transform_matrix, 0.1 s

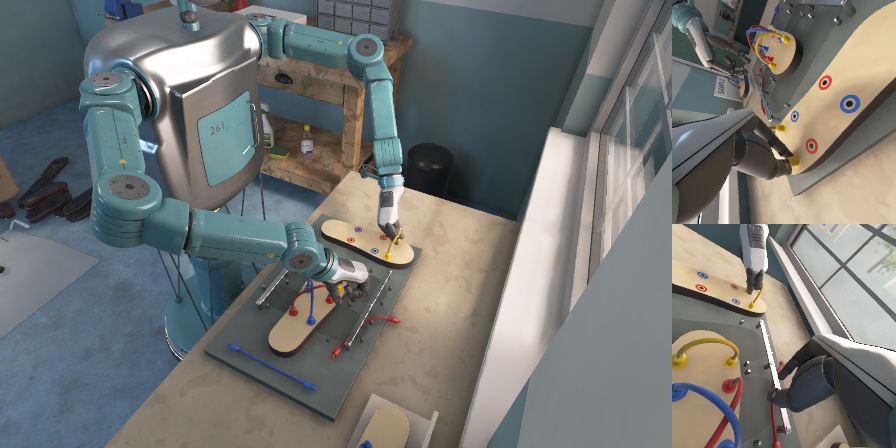R 578 -201 98, 0 0 -100, 71 70 0, 9, tips 15 30 125, 15 64 125, 7 43 74. L 589 76 59, 37 17 -91, -19 98 11, 0, tips 6 -40 124, 16 -56 127, 7 -45 64. Base. Camera 806 -745 817, -33 68 -65, 89 46 3
right matrix: -0.703 0.711 0.002 0.578 0.711 0.703 0.002 -0.201 -0.001 0.003 -1.000 0.098; gripper: 0.009; thumb: 0.015 0.030 0.125; index: 0.015 0.064 0.125; middle: 0.007 0.043 0.074
left matrix: -0.911 -0.188 0.366 0.589 -0.133 0.976 0.173 0.076 -0.389 0.109 -0.915 0.059; gripper: 0.000; thumb: 0.006 -0.040 0.124; index: 0.016 -0.056 0.127; middle: 0.007 -0.045 0.064
base: 0.000 0.000 0.000

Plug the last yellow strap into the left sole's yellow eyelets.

right matrix: -0.703 0.711 0.002 0.578 0.711 0.703 0.001 -0.201 -0.001 0.002 -1.000 0.098; gripper: 0.008; middle: 0.007 0.043 0.073
left matrix: -0.914 -0.189 0.360 0.588 -0.132 0.975 0.178 0.078 -0.385 0.115 -0.916 0.056; thumb: 0.016 -0.063 0.117; index: 0.021 -0.032 0.117; middle: 0.007 -0.045 0.062
